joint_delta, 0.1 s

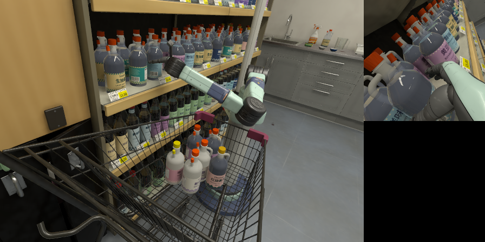R joints 23 98 -109 93 31 61 144, 6 -561 1024, -63 -75 -22, -76 65 0, 96, tips 15 -12 123, 21 106 124, 4 106 125, -12 107 122, -28 105 102. Camera 1114 -529 1311, -85 10 -51, 6 99 9

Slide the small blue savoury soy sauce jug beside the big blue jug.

R474500494516493511496500t500500500i500500500m500500500r500500500l500500500
